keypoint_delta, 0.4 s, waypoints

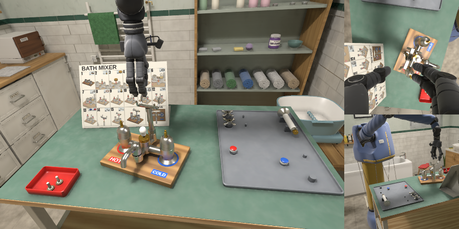R -122 284 639, -1 100 1, -9 1 -100, 53, tips 0 -38 176, 15 37 178, -15 37 178. Base. Camera 552, -3 54 84, 100 6 0

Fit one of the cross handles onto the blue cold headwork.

R616499554464500497537500500t500500500i500500500m500500500 B500500500
